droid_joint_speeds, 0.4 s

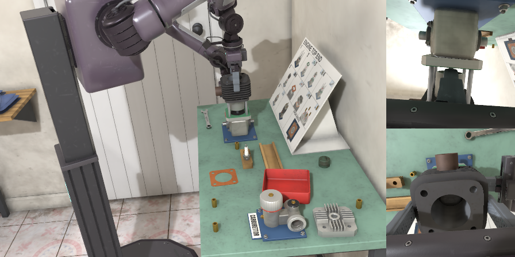R joints 112 9 -121 94 -60 19 19, 472 -11 203, 0 0 -100, 40 92 0, 102. L joints 68 25 -113 54 -18 73 -144, 487 22 102, -39 -88 -26, 91 -41 0, 0. Torso joints 810. Base. Camera -161 -1216 755, 31 83 -47, 91 -41 -11

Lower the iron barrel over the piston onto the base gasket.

[-0.02, -0.01, 0.00, -0.01, 0.00, -0.01, 0.01, 0.17, 0.00, 0.01, -0.01, -0.02, 0.01, 0.03, 0.00, 1.00, 0.000, 0.000, 0.000, -0.002]
